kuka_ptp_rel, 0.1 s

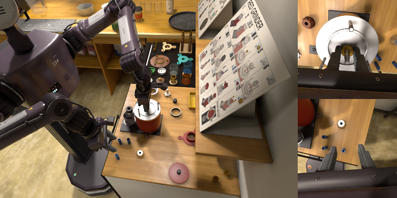R joints 120 48 -108 124 -68 5 -46, 465 -121 199, 30 19 -93, 54 -84 0, 43. L joints 123 25 -125 100 -66 26 -4, 495 127 152, 0 0 -100, 25 -97 0, 25. Torso joints 775. Base. Camera 777 -353 856, -32 57 -76, 91 41 -7

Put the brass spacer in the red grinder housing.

L: PTP_REL {A1 -0.12, A2 0.05, A3 0.02, A4 0.19, A5 0.08, A6 -0.20, A7 0.16}
L: GRIP(0.0)
